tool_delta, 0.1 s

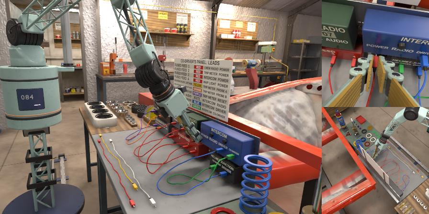R 152 336 906, 56 79 26, 42 0 -91, 11. Camera 483, 0 23 97, 100 -1 0

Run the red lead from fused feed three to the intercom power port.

R505500505500500500489
